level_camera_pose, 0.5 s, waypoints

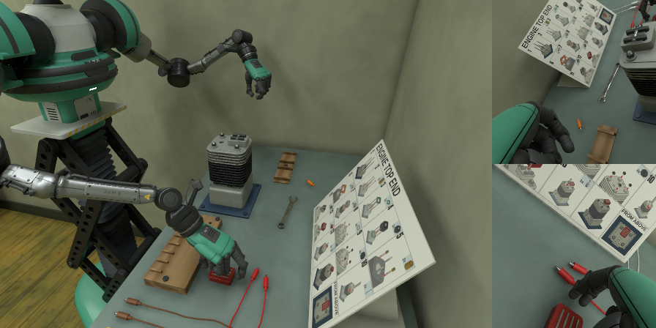R -64 553 468, 1 100 0, 96 -1 -30, 73, tips 15 3 124, 24 91 126, 7 91 125, -10 40 66, -21 39 60. L 31 305 1019, 0 100 2, -56 -2 83, 10, tips 18 -29 106, 18 -64 108, 7 -44 74, -10 -40 66, -21 -39 59. Base. Camera 582, -1 49 87, 100 1 0
R484638367501600500596499470073t500500500i500500500m500500500r500500500l500500500 L508576505500600502444498583010t500500500i500500500m500500500r500500500l500500500 B500500500

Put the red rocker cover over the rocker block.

R484642367501600499595498470069t500504500m500497500 L508576505500600502443498582010t500501500 B500500499
